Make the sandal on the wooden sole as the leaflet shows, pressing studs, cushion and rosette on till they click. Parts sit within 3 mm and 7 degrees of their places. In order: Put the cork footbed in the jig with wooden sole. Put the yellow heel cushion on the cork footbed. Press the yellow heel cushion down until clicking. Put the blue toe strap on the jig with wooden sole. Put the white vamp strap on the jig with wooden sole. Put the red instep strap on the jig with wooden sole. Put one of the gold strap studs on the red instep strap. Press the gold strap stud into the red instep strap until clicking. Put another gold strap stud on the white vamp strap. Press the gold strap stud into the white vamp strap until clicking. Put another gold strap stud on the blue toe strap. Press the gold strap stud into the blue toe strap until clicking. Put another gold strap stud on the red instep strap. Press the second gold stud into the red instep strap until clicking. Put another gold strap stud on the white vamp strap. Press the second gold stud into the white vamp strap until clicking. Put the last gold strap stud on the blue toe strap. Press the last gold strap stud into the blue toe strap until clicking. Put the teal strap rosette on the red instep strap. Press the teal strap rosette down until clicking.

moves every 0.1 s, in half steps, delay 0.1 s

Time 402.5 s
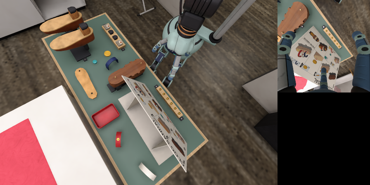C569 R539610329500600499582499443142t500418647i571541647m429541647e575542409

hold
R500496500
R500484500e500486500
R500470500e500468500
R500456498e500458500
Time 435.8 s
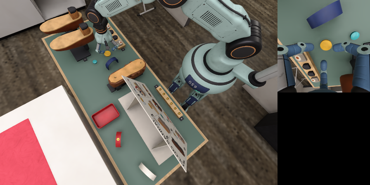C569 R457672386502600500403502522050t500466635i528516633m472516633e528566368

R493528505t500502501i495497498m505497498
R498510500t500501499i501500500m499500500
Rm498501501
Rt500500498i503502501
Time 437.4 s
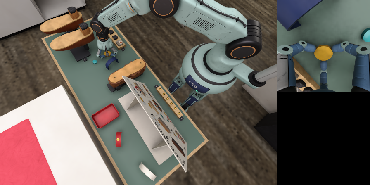C569 R457686387500600500403500525042t500472633i525515633m475515633e526573369

Rt500503499i498499499m502499499
Rt500504497i495497497m505497497
R500502500t500506496i492496495m508495495
hold
Rt500505498i493496497
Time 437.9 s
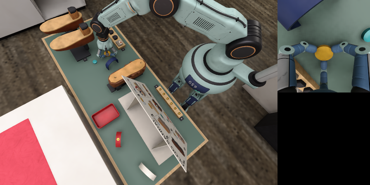C569 R457686387500600500403500525039t500474632i524514632m476514632e526573369

Rm507496497
hold
hold
R501476496500496500500
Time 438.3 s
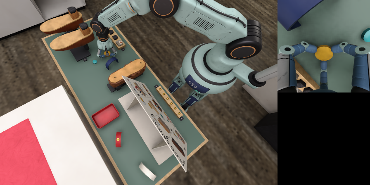C569 R457686387500600500403500525038t500474632i523514632m476514632e526573369

R506450485500488500500
R515430460500468500500
R524420436500448500500
R528416422500436500500
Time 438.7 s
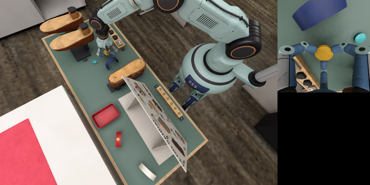C569 R459675381499600500400499508038t500474632i523514632m476514632e530560363

R529416415500430498500
R532422409500428498500
R534436407500428498500
R535456400500430498500
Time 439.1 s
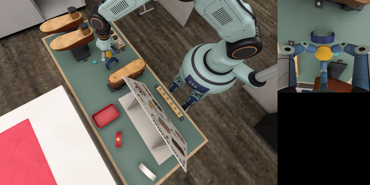C569 R466657362499600500410499457038t500474632i524514632m476514632e539544352

R536472392500430498500
R540488388500430498500
R537500398500436498500
R525516430500456498500
